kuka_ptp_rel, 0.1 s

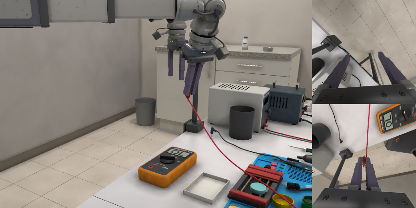R joints 3 111 124 19 -92 -97, 681 -128 179, -2 32 -95, -100 -7 0, 8. L joints 0 155 188 0 -90 0, 794 170 166, 0 0 -100, 0 100 0, 80. Torso joints 665. Camera 251 -856 376, 39 88 -27, 91 -41 0

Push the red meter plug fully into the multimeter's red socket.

R: PTP_REL {A1 0.80, A2 -5.4, A3 -5.4, A4 -0.76, A5 0.75, A6 1.50}
R: GRIP(0.0)
